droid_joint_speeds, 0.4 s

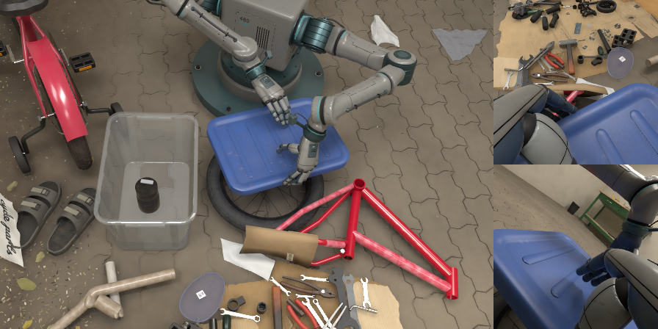R joints 129 19 67 130 35 33 -98, 342 187 248, 13 32 -94, 42 84 35, 93, tips 15 -11 121, 21 102 120, 4 102 123, -12 103 120, -28 100 99. L joints 136 76 53 110 70 82 -119, 537 282 261, 0 -56 -83, -72 -58 39, 82, tips 15 0 122, 21 -96 121, 4 -98 123, -12 -97 119, -28 -95 102. Torso joints 18. Camera 1338 400 1408, -54 -16 -82, -40 91 9

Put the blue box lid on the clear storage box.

[0.39, 0.30, -0.20, -0.12, 0.64, -0.33, -0.31, 0.10, 0.000, 0.007, -0.001, 0.000, 0.000, 0.000, 0.000, 0.000, 0.000, 0.000, 0.000, 0.000, 0.000, 0.000, 0.000, 0.12, -0.30, 0.08, -0.24, -0.05, 0.28, 0.39, 0.28, 0.000, 0.000, 0.000, 0.000, 0.002, 0.000, 0.000, 0.003, 0.000, 0.000, 0.004, 0.002, 0.000, 0.000, 0.000, -0.002]
